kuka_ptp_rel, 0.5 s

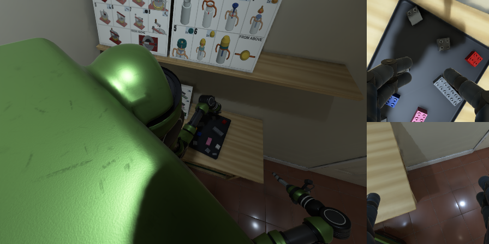R joints 12 6 98 49 -97 45, 598 -200 1054, 62 19 -76, 43 -89 13, 126, tips 0 -75 146, 12 74 147, -12 74 147. L joints 27 5 97 32 -71 110, 551 411 1008, 19 20 -96, 81 -59 4, 42, tips 0 30 146, 12 -29 147, -12 -29 147. Torso joints 815. Base. Head 58 59. Camera 70 58 1805, 27 43 -86, 85 -53 0

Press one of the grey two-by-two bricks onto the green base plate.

R: PTP_REL {A1 0.04, A2 -0.14, A3 0.24, A4 0.03, A5 -0.06, A6 0.01}
L: PTP_REL {A1 -0.68, A2 15.32, A3 -32.96, A4 3.39, A5 11.50, A6 3.67}
L: GRIP(42.1)
